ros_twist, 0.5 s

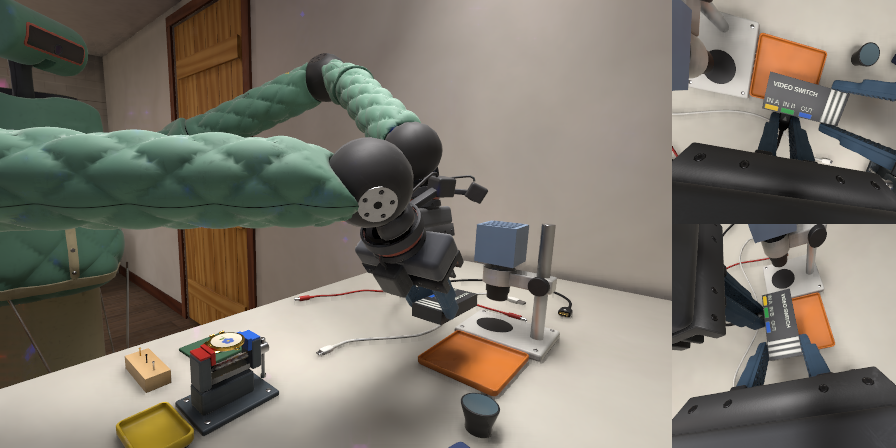R 923 348 915, -2 64 -76, 100 4 1, 43. L 886 405 910, 22 -1 -97, 5 -100 2, 15. Camera 1168 -53 1090, -72 67 -16, 68 73 1

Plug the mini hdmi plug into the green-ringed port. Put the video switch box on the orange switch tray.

right_twist: {linear: {x: 0.000, y: 0.000, z: 0.000}, angular: {x: 0.00, y: 0.01, z: 0.01}}
right_gripper: {position: 0.033}
left_twist: {linear: {x: -0.010, y: 0.000, z: 0.000}, angular: {x: 0.00, y: 0.02, z: 0.02}}
left_gripper: {position: 0.000}
